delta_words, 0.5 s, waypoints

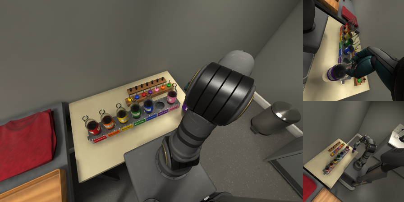R 191 483 365, 0 100 0, -99 0 17, 18, tips 13 22 104, 18 52 105, 3 53 105. Base. Camera 733, 0 83 56, 100 0 0

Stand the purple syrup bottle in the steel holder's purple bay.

R left 124 up 1 away 47 tipaway 0 close 15t501515496i499490497m501495498 B500500500
